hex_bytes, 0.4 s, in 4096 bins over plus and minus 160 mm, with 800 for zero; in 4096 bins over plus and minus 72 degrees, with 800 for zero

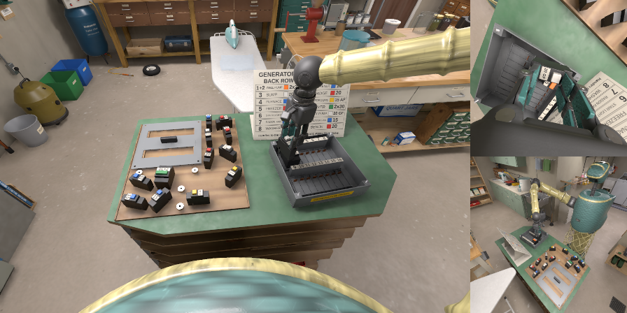R 196 506 543, -1 100 0, -43 0 90, 41. Base. Head -1 48. Camera 1568, 0 74 67, 100 0 0

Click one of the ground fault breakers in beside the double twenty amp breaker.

45A8798D080280192EB9D800800800800800
